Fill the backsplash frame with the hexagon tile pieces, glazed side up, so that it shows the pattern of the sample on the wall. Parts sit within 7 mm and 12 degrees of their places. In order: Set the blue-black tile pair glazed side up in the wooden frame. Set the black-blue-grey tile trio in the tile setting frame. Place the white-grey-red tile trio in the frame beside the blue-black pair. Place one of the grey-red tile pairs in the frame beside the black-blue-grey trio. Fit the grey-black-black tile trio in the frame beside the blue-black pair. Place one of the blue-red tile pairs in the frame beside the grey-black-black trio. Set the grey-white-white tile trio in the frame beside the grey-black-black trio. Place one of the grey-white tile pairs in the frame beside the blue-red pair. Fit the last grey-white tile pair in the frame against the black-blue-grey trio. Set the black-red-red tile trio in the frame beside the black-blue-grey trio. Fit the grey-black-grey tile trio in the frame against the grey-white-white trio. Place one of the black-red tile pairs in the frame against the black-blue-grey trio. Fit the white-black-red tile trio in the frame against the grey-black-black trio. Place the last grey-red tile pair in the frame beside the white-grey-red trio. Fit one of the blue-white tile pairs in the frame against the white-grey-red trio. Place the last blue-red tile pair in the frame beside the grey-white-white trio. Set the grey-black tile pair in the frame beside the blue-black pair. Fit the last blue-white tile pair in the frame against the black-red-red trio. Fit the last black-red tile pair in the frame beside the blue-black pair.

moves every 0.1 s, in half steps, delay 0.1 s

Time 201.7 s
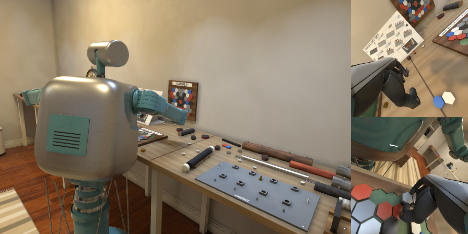C513 R420604559496600498406495467016t517525607i517567608m506545563e508566541 L366583616503600503435504425023t516480606i516427607m507457574e292549552

R500506500
R500504500t500508497i501491497
Rt500503499i500497499
R501502498t500499500i500501500
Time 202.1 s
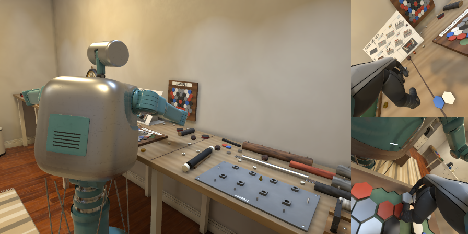C513 R420606560496600498406495467016t517525607i517567608m506545563e507567541 L366583616503600503435504425023t516480606i516427607m507457574e292549552

Rt500498500
Rt500497500i500502500
Rt499496500i499505500m500499504
Rm500499507
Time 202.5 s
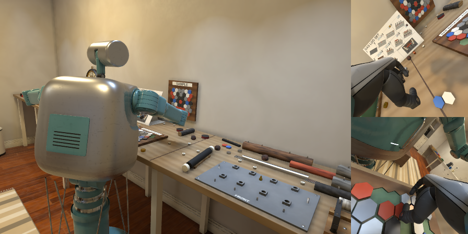C513 R420606559496600498406495466018t517523607i517568608m506545563e508567541 L366583616503600503435504425023t516480606i516427607m507457574e292549552

Rm500499507
R499492502m500500506
R500482500m500500504
R508458501500504500500m500500503
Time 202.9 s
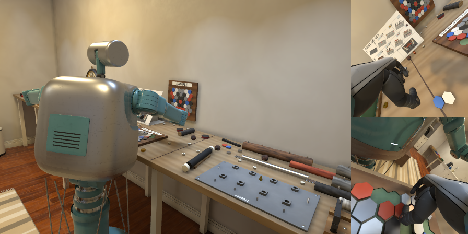C513 R420606559496600498406495467022t516520607i516573608m506543571e507567541 L366583616503600503435504425023t516480606i516427607m507457574e292549552

R518434503500512500500
R545426505500530500500
R572432507500548500500
R604454509500564500500
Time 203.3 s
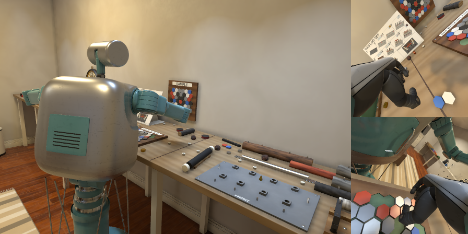C513 R425594560496600499403496477022t516520607i516573608m506543574e513561540 L366583616503600503435505425023t516480606i516427607m507457574e292549552

R624480509500576500500e606468392
R635496507500580500500e601466370
R639498504500578500500
R642500501498576499500
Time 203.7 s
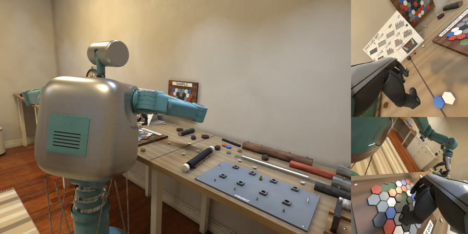C513 R450588562496600502404495529022t516520607i516573608m506543574e534554518 L366583616503600503435505425023t516480606i516427607m507457574e292549552

R643500499498572499500
R643500497500568500500
R642500494501566498500
R644502491499564497500
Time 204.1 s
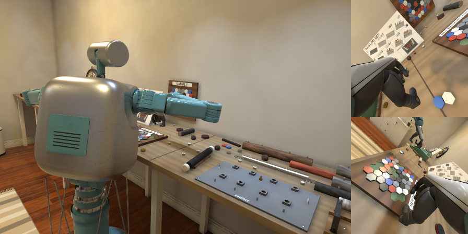C513 R484587562497600504437495578022t516520607i516573608m506543574e545543482 L366583616503600503435505425023t516480606i516427607m507457574e292549552

R644500489498560499500
R645500487500556500500
R643500486501554498500
R642500484501552498500
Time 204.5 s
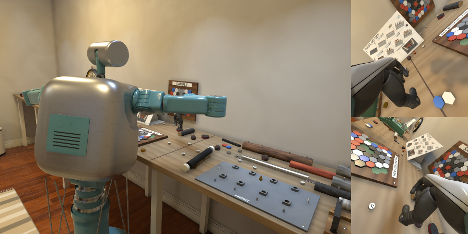C513 R511587560498600504472496596022t516520607i516573608m506543574e544535468 L366583616503600503435505425023t516480606i516427607m507457574e292549552

R641500481501550498500e487482462
R642500479500546500500e490492470
R642500479500544500500
R641502477499542497500
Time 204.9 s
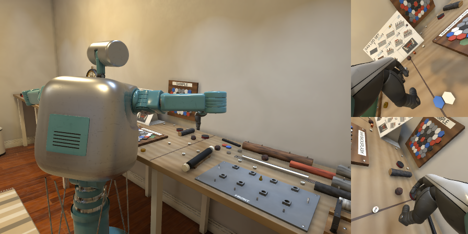C513 R545587556500600505512495599022t516520607i516573608m506543574e541530458 L366583616503600503435505425023t516480606i516427607m507457574e292549552

R637504475499540497500
R625516479499534497500
R606536482500528500500
R574554487500520500500
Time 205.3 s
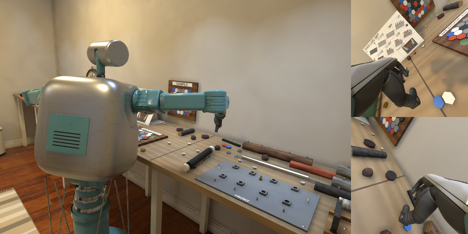C513 R570589551501600504536496593022t516520607i516573608m506543574e542530458 L366583616503600503435504425023t516480606i516427607m507457574e292549552

R544564492501510498500
R519554497499504497500
R506534500
R500514500
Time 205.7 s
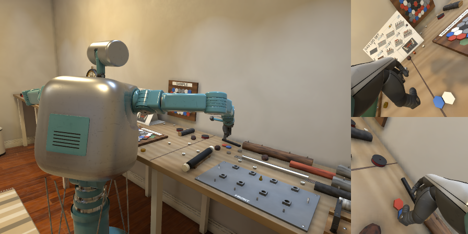C513 R582600549502600504545496589022t516520607i516573608m506543574e543533462 L366583616503600503435504425023t516480606i516427607m507457574e292549552

hold
hold
hold
hold
R498512499
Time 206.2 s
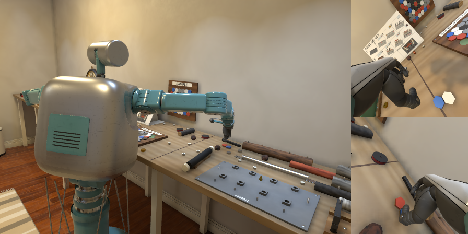C513 R582602549502600504546496589022t516520607i516573608m506543574e543533463 L366583616503600503435504425023t516480606i516427607m507457574e292549552

R498524499
R499532497
R501534498
R501530498
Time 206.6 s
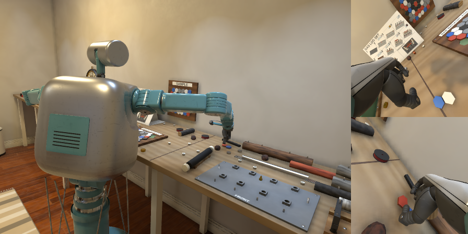C513 R582606549502600504545496589022t516520607i516573608m506543574e543534463 L366583616503600503435504425023t516480606i516427607m507457574e292549552

R500520500t501503500i501497500
R497512501t501506500i501495500
Ri501495500
R500504500i500495500
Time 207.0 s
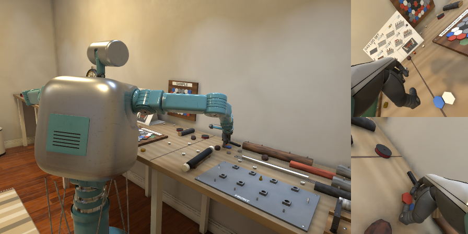C513 R582611549502600504546496589019t517523607i517570608m506543574e544535465 L366583616503600503435504425023t516480606i516427607m507457574e292549552

Rt500497499i500499499
Rt500501498i501496498m500500499
Rt500506497i501492496m500500497
Rt500510497i501491496
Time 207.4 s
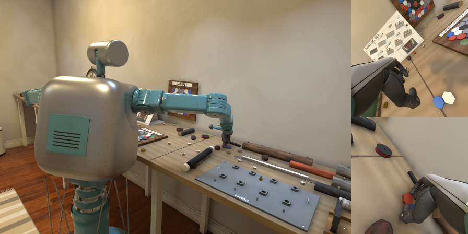C513 R582611549502600504545496589016t517524606i518567607m506543573e544535465 L366583616503600503435504425023t516480606i516427607m507457574e292549552

Rm500500497
R500500500t501511497i502489496m500500497
R500498500m500500497
R500496500m500500497
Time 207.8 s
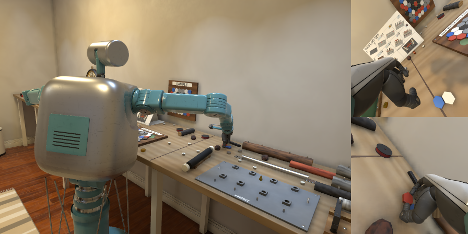C513 R582611549502600503546496589015t517525607i517567608m506543569e544535465 L366583616503600503435504425023t516480606i516427607m507457574e292549552

R500490500
R500476500m500500497
R497452501
R490428503502494501500
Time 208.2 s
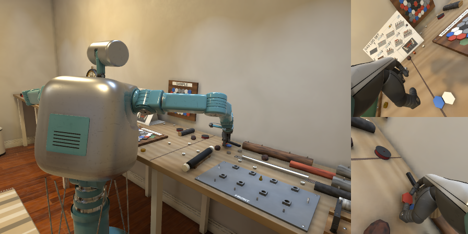C513 R581608549502600504545496589015t518525607i518567608m506543566e543534464 L366583616503600503435504425023t516480606i516427607m507457574e292549552

R467420506500480500500t500511495m500501498
R440428510500464500500e492490477
R407454517500444500500e494498483
R380478521499428502500e499506493
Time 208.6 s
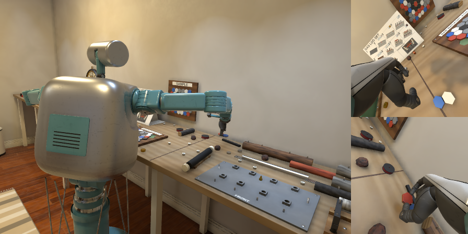C513 R572592550502600504528495596016t517525607i517567608m506544563e542531459 L366583616503600503435504425023t516480606i516427607m507457574e292549552

R361492524499416502500
R352500525499412502500
R350502526499410502500
R350502526499410502500
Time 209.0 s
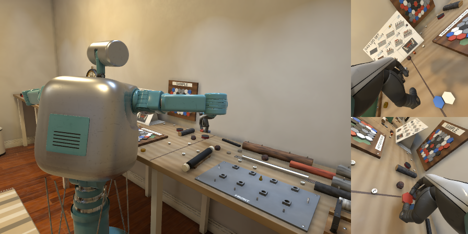C513 R543591555499600504468496595016t517525607i517567608m506544563e542532460 L366583616503600503435504425023t516480606i516427607m507457574e292549552

R350502526499410502500
R350502526499410502500
R350500526499410502500
R350500524499412502500e495544625
